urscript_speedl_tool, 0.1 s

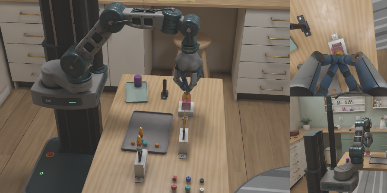R 156 867 1406, 0 100 0, 36 0 -93, 8, tips 0 -14 157, 13 0 157, 0 13 157, -13 0 157. Base. Camera 1791, -1 54 84, 100 2 0

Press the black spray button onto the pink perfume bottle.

speedl(in_tool([0.000, 0.000, 0.020, 0.00, 0.00, 0.00]), a=5)
rq_move(255)
set_thumb([0.000, 0.000, 0.000])
set_index([0.000, 0.000, 0.000])
set_middle([0.000, 0.000, 0.000])
set_ring([0.000, 0.000, 0.000])
set_base([0.000, 0.000, 0.00])
